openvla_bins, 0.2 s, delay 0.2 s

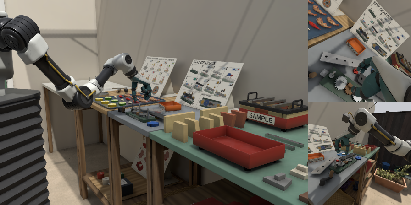R -67 -23 1538, 2 98 22, 82 -14 56, 47, tips 16 15 124, 24 77 125, 6 78 125, -10 40 63, -22 39 58. Base. Camera 386, -1 -98 -20

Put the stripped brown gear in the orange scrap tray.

129 151 132 128 128 128 126 128 128 128 128 128 128 128 128 128 128 128 129 128 128 128 128 128 128
